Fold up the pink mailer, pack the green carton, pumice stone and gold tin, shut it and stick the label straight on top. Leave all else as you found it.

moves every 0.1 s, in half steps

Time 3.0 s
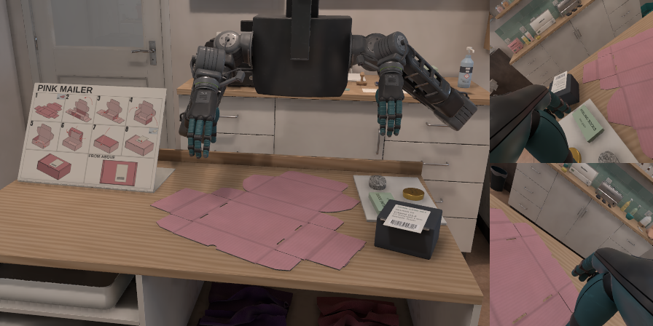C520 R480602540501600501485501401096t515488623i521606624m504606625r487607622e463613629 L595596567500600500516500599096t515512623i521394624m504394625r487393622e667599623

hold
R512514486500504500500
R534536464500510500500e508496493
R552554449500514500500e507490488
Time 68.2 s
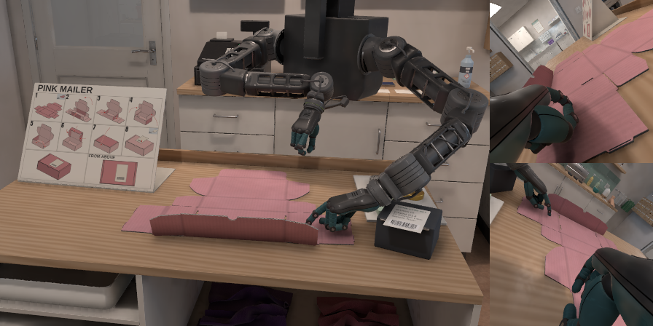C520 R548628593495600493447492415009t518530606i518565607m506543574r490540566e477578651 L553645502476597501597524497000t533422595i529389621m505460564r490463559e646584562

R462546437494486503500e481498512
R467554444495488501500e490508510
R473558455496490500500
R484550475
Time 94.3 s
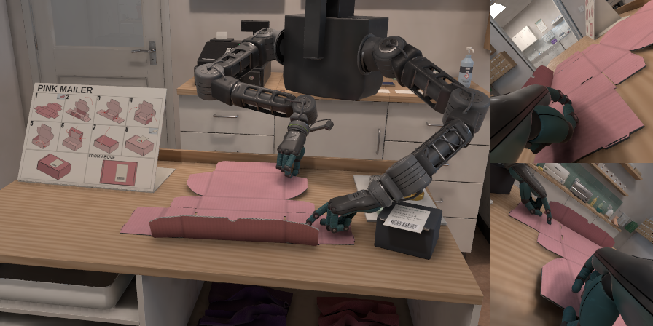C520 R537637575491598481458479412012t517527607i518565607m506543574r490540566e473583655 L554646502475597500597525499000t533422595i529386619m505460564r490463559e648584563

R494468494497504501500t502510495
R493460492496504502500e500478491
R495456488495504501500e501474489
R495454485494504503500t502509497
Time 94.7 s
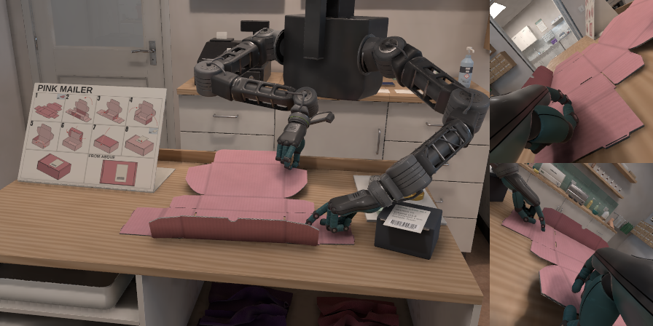C520 R536630573490597479457477413011t517528606i518565607m506543574r490540566e473579654 L554646502475597501597525499000t533422595i529386619m505460564r490463559e648585563

R495464488
R495482493498504503500
R496498500499502502500
Rt503507499
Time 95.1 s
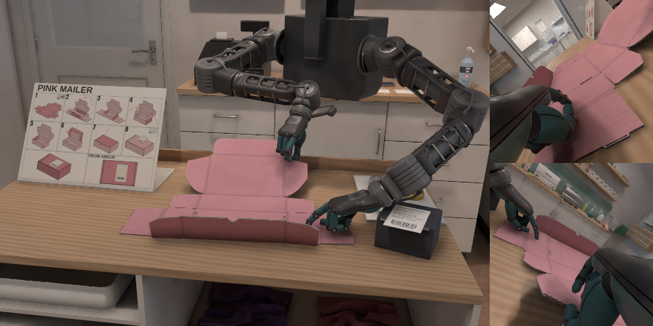C520 R536624571488597477455474414009t517530605i518565607m506543574r490540566e474577653 L554646502475597500597525499000t533422595i529386619m505460564r490463559e648585563

hold
R497500498
R495476488497504501500t502507499
R493452475494504503500
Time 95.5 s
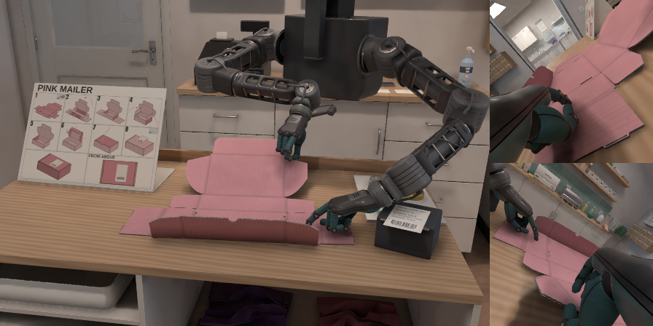C520 R536624571488597477456474414009t517530605i518565607m506543574r490540566e474576652 L554646502475597500597525499000t533422595i529386619m505460564r490463559e648585563

R494450474494504503500
R497468485496502502500t502506499e509478489
R505490524505502499500
R516504564513504494500t499496501
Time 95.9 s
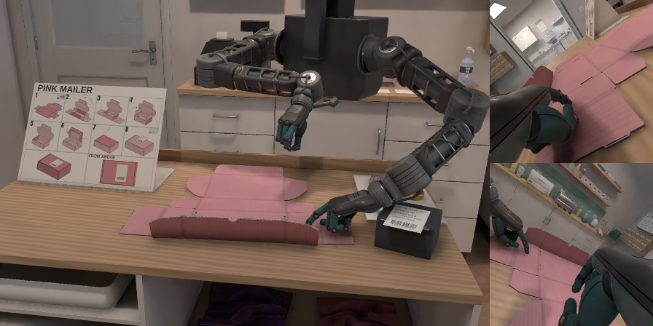C520 R535615567486596474454471416003t520536605i518565607m506543574r490540566e475572651 L553646502475597500597525499000t533422595i530386620m505460564r490463559e648584563

R525520593517504491500t498494501
R533530599518504489500t498494501e494522510 L510564527
R536538603519504490500t499497501e497526510
R533538599519504490500e500528509
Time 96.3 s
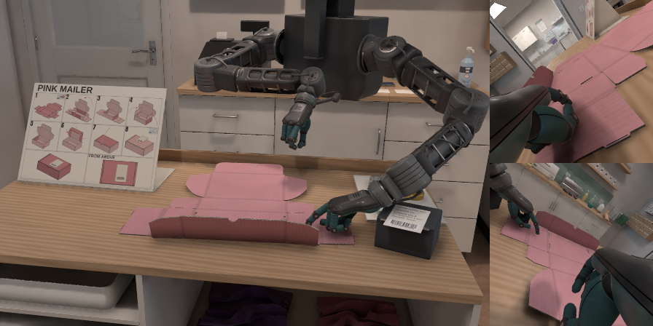C520 R541619584492599486450484415009t518530606i518565607m506543574r490540566e473577653 L553646502475597500597525499000t533422595i530386620m505460564r490463559e648584563

R528532585516504493500
R521524565512502495500
R512514539
hold
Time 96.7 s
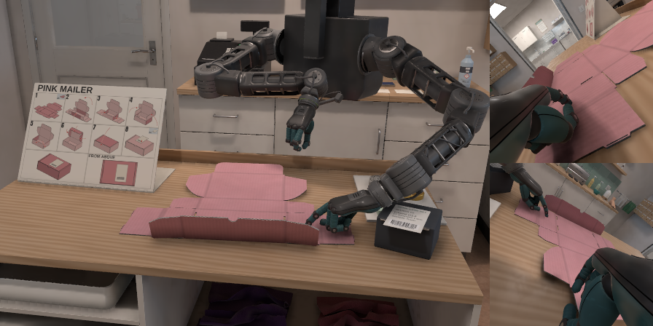C520 R545624597496600493448492415010t518530606i518565607m506543574r490540566e474581654 L553646502475597500597525499000t533422595i530386620m505460564r490463559e648584563

R501504510503502499500
hold
hold
Rt504501501i500503502m500500501
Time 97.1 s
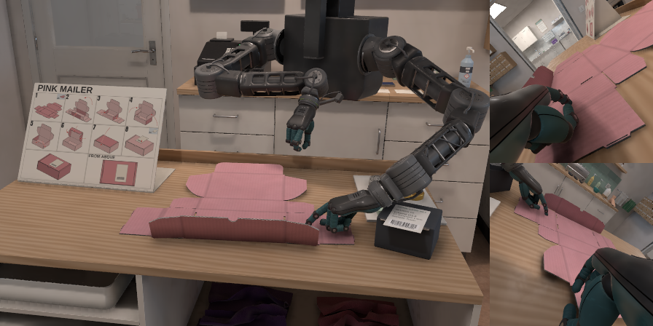C520 R545624597496600494447493415010t518530606i518565607m506543574r490540566e474582654 L553646502475597500597525499000t533422595i530386620m505460564r490463559e648584563

Rt524514502i498522509m499500514r500499506
Rt542532495i501550507m498529546r499506531
Rt542547482i504562494m498582543r495547552
Rt520553470i508547485m499601512r494598527
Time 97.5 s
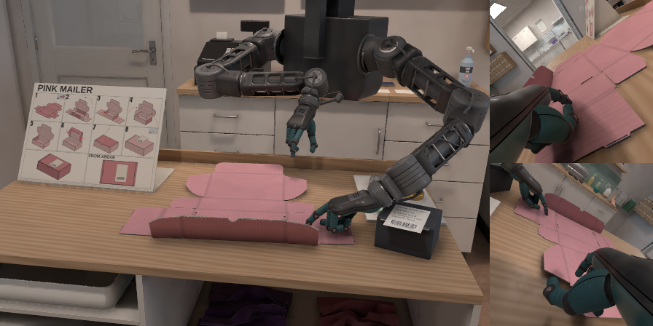C520 R545624597496600494447493415022t561559603i518615616m504576623r490550603e474582654 L553646502475597500597525499000t533422595i530386620m505460564r490463559e648584563

Rt497544471i508523486m500572484r496589500
Rt487528481i506509492r495549482 Li498536506
Rt493511492i503503498m500505495r498511491
Rt495498505i502495505m500475515r499493505
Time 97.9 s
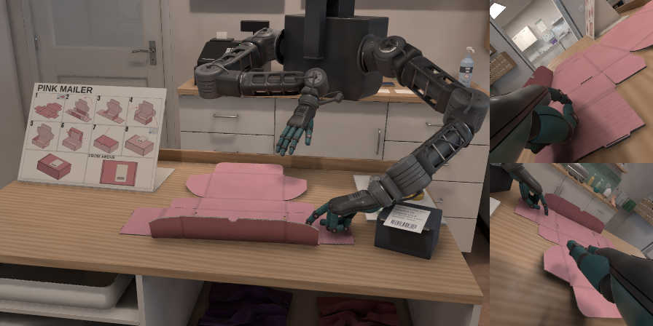C520 R545624597496600494447493415025t559603573i526639601m504647608r483638604e474582654 L553646502475597500597525499000t533422595i530386619m505460564r490463559e648584563

Rt493488514i502482515m501421512r503446517 Li498534507
Rt485482517i502477516m501399472r506406490 Li498537507
Rt478481513i502483511m501428444r506416449
Ri501491505m500475452r503460440
